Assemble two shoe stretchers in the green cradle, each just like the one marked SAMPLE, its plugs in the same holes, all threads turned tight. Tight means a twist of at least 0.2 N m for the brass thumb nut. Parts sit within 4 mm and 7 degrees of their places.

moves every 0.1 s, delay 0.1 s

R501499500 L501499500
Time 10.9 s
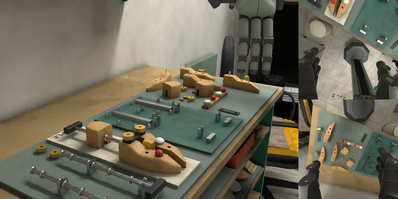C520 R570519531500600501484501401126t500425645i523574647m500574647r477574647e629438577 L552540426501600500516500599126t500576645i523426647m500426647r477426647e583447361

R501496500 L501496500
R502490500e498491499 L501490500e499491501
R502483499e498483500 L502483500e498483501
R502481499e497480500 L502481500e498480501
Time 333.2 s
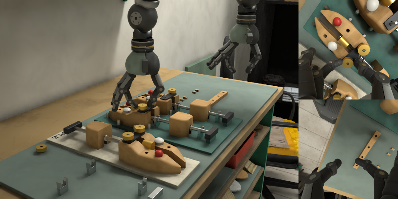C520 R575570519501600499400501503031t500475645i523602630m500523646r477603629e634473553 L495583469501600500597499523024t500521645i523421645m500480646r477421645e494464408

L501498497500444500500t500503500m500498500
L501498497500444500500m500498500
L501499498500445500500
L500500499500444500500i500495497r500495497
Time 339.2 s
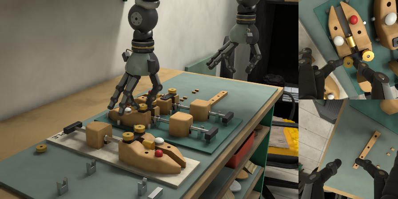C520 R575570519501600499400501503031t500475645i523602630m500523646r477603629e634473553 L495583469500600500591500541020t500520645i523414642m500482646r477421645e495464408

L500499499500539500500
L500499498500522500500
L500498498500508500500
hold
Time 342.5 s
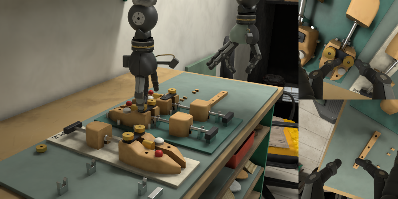C520 R575571519501600499400501503031t500475645i523602630m500523646r477603629e634473553 L495583469501600499490499400029t500524645i523398629m500477647r477400631e488482402

hold
hold
hold
L501499499501502500500t500496500m500504500r500498498
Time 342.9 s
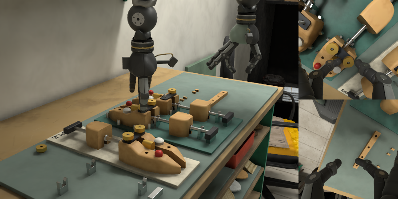C520 R575570519501600499400501503031t500475645i523602630m500523646r477603629e634473553 L495583469501600499510499401029t500524645i523398629m500477647r477400631e488481402

L501499499501503500500t500495500m500505500
L501498499500505501500t500495500m500505500e501496502
L500499499500508501500t500499500m500506500
L500499499500516500500t500498499m500504499
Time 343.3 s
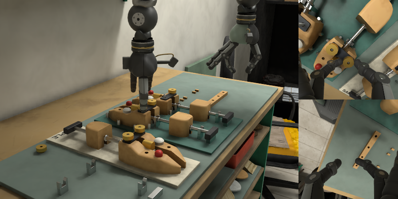C520 R575570519501600499400501503031t500475645i523602630m500523646r477603629e634473553 L495583469500600500505500400023t500521645i523398629m500481647r477400632e488481402

L500499499500525500500t500494498i500503502m500509497r500499499
L501499499500539500500t500489496i500506505m500514494r500502502e503489504
L501499499500551500500t500488496i500506505m500516493r500505504
L501499498500556500500t500487496i500506505r500507505
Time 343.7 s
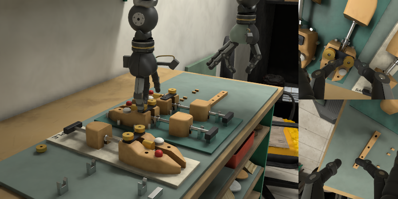C520 R575570519501600499400501503031t500475645i523602630m500523646r477603629e634473553 L495583469500600500468500405021t500521645i523400631m500483647r477402633e489478403

L501499498500557500500t500488496i500506505r500507505e506484507
L501499498500558500500i500507505r500506504
L501498499500558500500i500507504r500507504
L500498499500557500500i500507504r500506504
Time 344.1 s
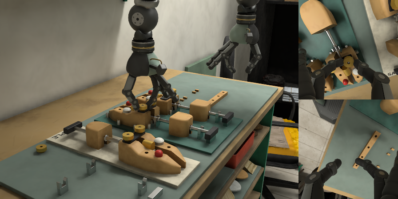C520 R575570519501600499400501503031t500475645i523602630m500523646r477603629e634473553 L495583469500600500408500461020t500520645i523407637m500483646r477409638e491471405

L500499499500556500500i500507504r500506503e503496504
L500499499500557500500i500507504m500516494r500505503e500502501
L500499498500557500500i500507504e500502501
L500499498500557500500i500506503r500504502e501499501
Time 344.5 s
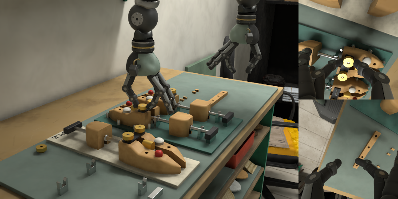C520 R575570519501600499400501503031t500475645i523602630m500523646r477603629e634473553 L495583469501600499410501544020t500520645i523415642m500483646r477416643e492468406

L501499499500557500500e500502501
L501499499500557500500
L500499499501556500500e500500500
L500498499501548500500e499502499
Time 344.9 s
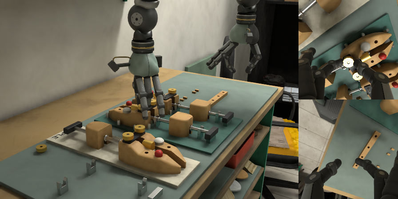C520 R575570519501600499400501503031t500475645i523602630m500523646r477603629e634473553 L495583469501600499474501597020t500520645i523421645m500482647r477420644e493467407

L500499498500538500500i500501501r500502500e498505499
L500499498500523501500
L501499499
hold
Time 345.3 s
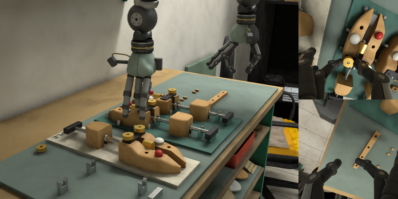C520 R575570519501600499400501503031t500475645i523602630m500523646r477603629e634473553 L495583469501600500530500595020t500520645i523421645m500482647r477422645e492468406

hold
L500499498i500499499r500500501
hold
hold
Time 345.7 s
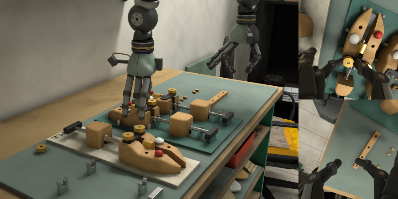C520 R575570519501600499400501503031t500475645i523602630m500523646r477603629e634473553 L495583469500600500530500595020t500520645i523422645m500482647r477421645e492468406

L501499499i500501500r500501500
hold
Lt500493498i500501500m500511496
Lt500498499i500499500m500503499r500499500
Lt500501500m500499500
hold
Lt500501500
Lt500502500m500500499
Lt500504500m500497500
hold
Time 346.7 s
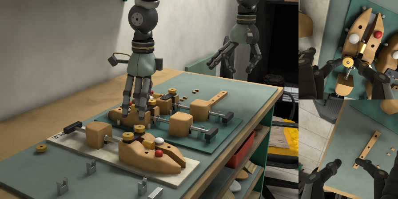C520 R575570519501600499400501503031t500475645i523602630m500523646r477603629e634473553 L495583469500600500531500595025t500522645i523421645m500480647r477422645e492468406

Lt500502500
Li500490495r500490495
Li500486492r500484490
Li500486492r500483489
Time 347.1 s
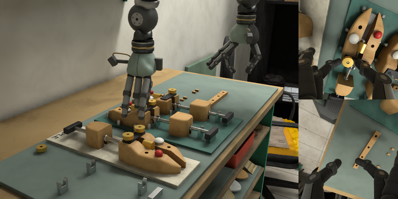C520 R575570519501600499400501503031t500475645i523602630m500523646r477603629e634473553 L495583469500600500531500595029t500524645i523417643m500477647r477417643e492468406

Li500489492r500486490
Li500490493r500489492
Li500495496
L500499498500498500500t500498500i500492493m500503500r500496496
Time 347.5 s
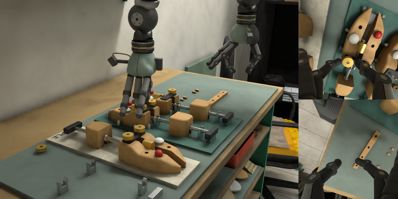C520 R575570519501600499400501503031t500475645i523602630m500523646r477603629e634473553 L495583469500600500531500595029t500524645i523405635m500477647r477400632e492468406

L500500498500492500500t500495500m500506500
L500500498500488500500r500499499
L500500498500491500500t500495500m500506500
Lt500499500m500503499
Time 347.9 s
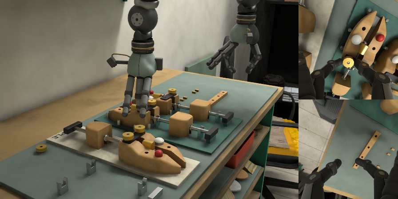C520 R575570519501600499400501503031t500475645i523602630m500523646r477603629e634473553 L495583469500600500519500598023t500521645i523401632m500481647r477398629e492469406

Lt500489496i500499499m500519492r500504503
L500499498500503500500t500479491i500502501m500532483r500506505
L500499499500510500500t500473487i500505504m500539477r500506505
L500499499500515500500i500506505m500537478r500506505
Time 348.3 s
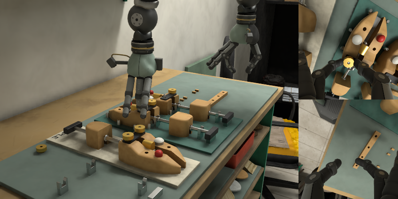C520 R575570519501600499400501503031t500475645i523602630m500523646r477603629e634473553 L495583469500600499521501598019t500520645i523403634m500484646r477401632e492469406

L500499499500515500500i500504503m500538478r500506505
L500498499500512500500i500503502r500507505
Li500503502r500507504
L500499498501502500500r500507504
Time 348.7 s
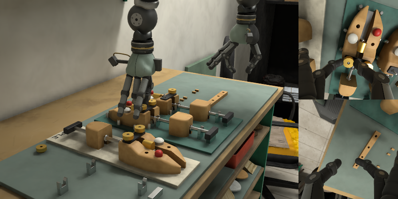C520 R575570519501600499400501503031t500475645i523602630m500523646r477603629e634473553 L495583469500600499540501592018t500520644i523409639m500483646r477408638e492468407

Li500503502r500507504
Lr500507504
L501498499500502500500r500507504
L501498499500509500500
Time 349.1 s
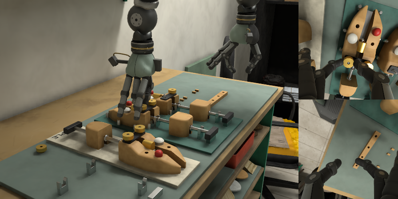C520 R575570519501600499400501503031t500475645i523602630m500523646r477603629e634473553 L495583469500600500540500592018t500520644i523412641m500483646r477416642e492468406

L500499498500515500500r500505502e500502501
L500499498500517500500e498505499
L500499498500516500500
L501499499500514500500
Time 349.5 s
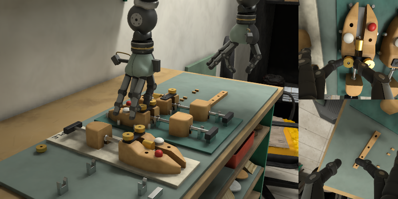C520 R575570519501600499400501503031t500475645i523602630m500523646r477603629e634473553 L495583469500600499558500581018t500520644i523413641m500483646r477422645e492468406

L501498499500510500500
hold
L500499498501502500500
hold
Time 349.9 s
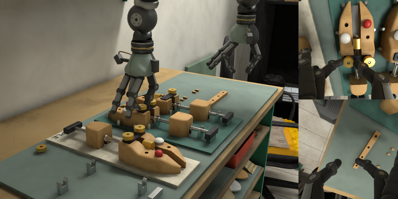C520 R575570519501600499400501503031t500475645i523602630m500523646r477603629e634473553 L495583469500600499567500574018t500520644i523413641m500483646r477422645e493468407

L501498498500501500500
hold
hold
hold
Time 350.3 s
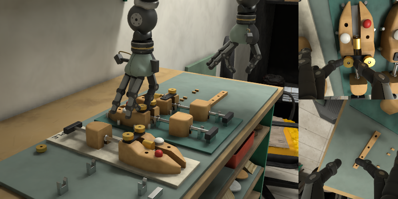C520 R575570519501600499400501503031t500475645i523602630m500523646r477603629e634473553 L495583469500600499567500574018t500520644i523413641m500483646r477422645e493468407

hold
hold
L501498498
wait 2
Lt500482493m500526488
Lt500496499m500507498
Lt500501500m500500501
Lm500499500
Lt500501499
Lm500500499
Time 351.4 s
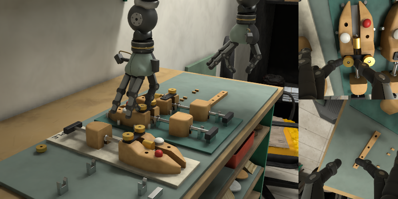C520 R575570519501600499400501503031t500475645i523602630m500523646r477603629e634473553 L495583469500600499567500574023t500522645i523413641m500481647r477422645e493467407

Lt500503500m500498499
Lt500504500m500497499
hold
Lt500502500i500495497m500497500r500492496
L500498498t500499500i500492494r500487493
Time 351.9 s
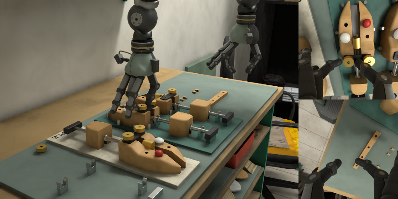C520 R575570519501600499400501503031t500475645i523602630m500523646r477603629e634473553 L495583469500600499568500574029t500525644i523413641m500478646r477422645e493467407

L500497498t500499500i500492494r500487493
L500492498i500492494r500487492
L498483497500498500500t500500501i500493494r500490493
L491477493500493500500i500494495r500490493
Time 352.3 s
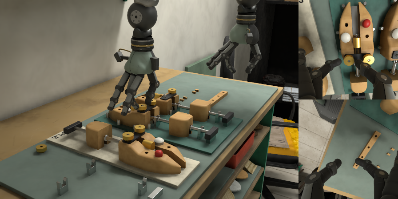C520 R575570519501600499400501503031t500475645i523602630m500523646r477603629e634473553 L495581468500600499567500574030t500524644i523403634m500477646r477407637e493466406

L475479485501482500500t500501500i500496497r500492494
L459484476501471500500
L450491471500462500500r500498498
L449496470500457500500i500498498
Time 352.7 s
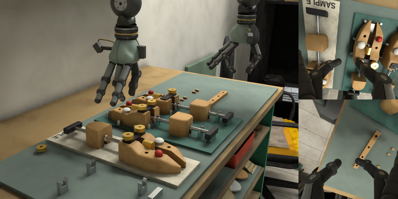C520 R575570519501600499400501503031t500475645i523602630m500523646r477603629e634473553 L482573462500600500540500591030t500525645i523399631m500477646r477398630e490463397

L451498471500454500500
L453498472500453500500i500499499r500497497
L453500472500452500500
L453503473500453500500
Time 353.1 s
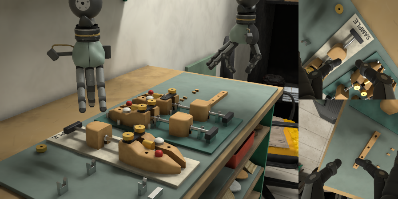C520 R575570519501600499400501503031t500475645i523602630m500523646r477603629e634473553 L460572450501600500472500596031t500525645i523398629m500477646r477400632e485468387

L452508472500453500500
L453515473500455500500
L460526477499461501500
L471533482499468501500
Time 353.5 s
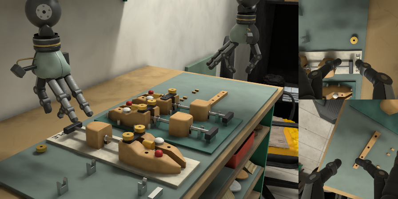C520 R575570519501600499400501503031t500475645i523602630m500523646r477603629e634473553 L439578439501600500417501556031t500525645i523398629m500477646r477399631e483477384

L485531490500479501500
L495524496500489501500
L500512498500496501500
hold
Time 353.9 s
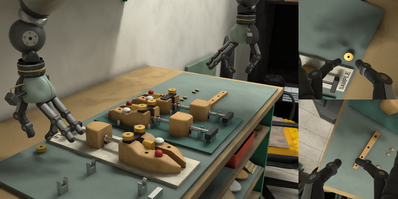C520 R575570519501600499400501503031t500475645i523602630m500523646r477603629e634473553 L433590435501600499405501531031t500525645i523398629m500477646r477399631e483488388

hold
hold
hold
L501500500
hold
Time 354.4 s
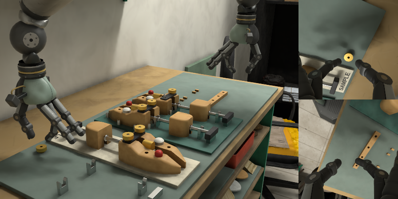C520 R575570519501600499400501503031t500475645i523602630m500523646r477603629e634473553 L433590435501600500405501532031t500525645i523398629m500477646r477399631e483489388

hold
L502507499t500501500m500498500
L502514500t500502500m500497500
L502516500
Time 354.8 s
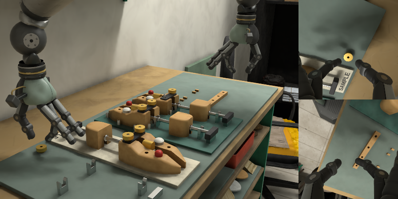C520 R575570519501600499400501503031t500475645i523602630m500523646r477603629e634473553 L433592436501600500405501532031t500525645i523398629m500477646r477399631e483490389

L501513500
L501508499
hold
hold
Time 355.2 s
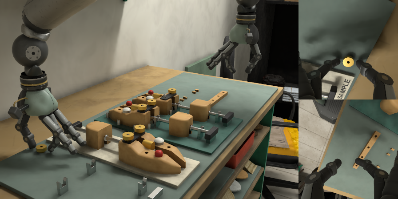C520 R575570519501600499400501503031t500475645i523602630m500523646r477603629e634473553 L433598436501600499405501532035t500527645i523398629m500474646r477399631e484494391

L502499498
hold
L501499498
hold
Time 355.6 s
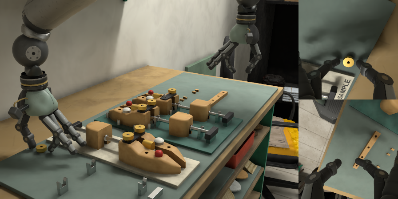C520 R575570519501600499400501503031t500475645i523602630m500523646r477603629e634473553 L433598436501600500405501532035t500527645i523398629m500474646r477399631e484494391

hold
L502499498
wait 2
Lt500499500m500501500r500498498
Lt500495500m500504500
hold
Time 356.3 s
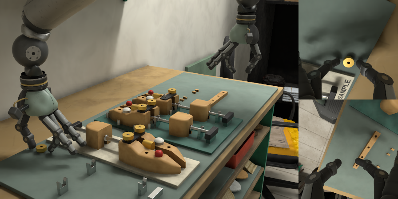C520 R575570519501600499400501503031t500475645i523602630m500523646r477603629e634473553 L433598436501600500405501532035t500527645i523398629m500474646r477399631e484494391

Lm500504500
Lt500496500m500504500
Lt500496500m500504500
Lt500496500m500504500
